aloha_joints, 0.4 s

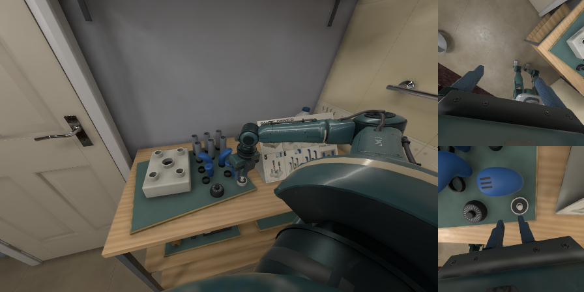R joints 73 88 -88 118 79 -73 -135, 356 -407 93, 8 -2 -100, -21 -98 0, 30. L joints -22 143 40 74 136 -106 20, 436 323 496, 0 0 -100, 0 -100 0, 110. Torso joints 467. Base. Head -41 36. Camera 96 -58 549, 61 -53 -58, -66 -75 0
[-0.392, 2.496, 0.696, 1.286, 2.369, -1.842, 0.342, 1.00, 1.273, 1.535, -1.542, 2.068, 1.370, -1.278, -2.363, 0.27, 0.467, 0.000, 0.000, 0.000, -0.716, 0.622]

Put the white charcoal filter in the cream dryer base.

[-0.392, 2.495, 0.696, 1.286, 2.369, -1.841, 0.342, 1.00, 1.260, 1.540, -1.537, 1.994, 1.382, -1.263, -2.336, 0.27, 0.467, 0.000, 0.000, 0.000, -0.715, 0.622]
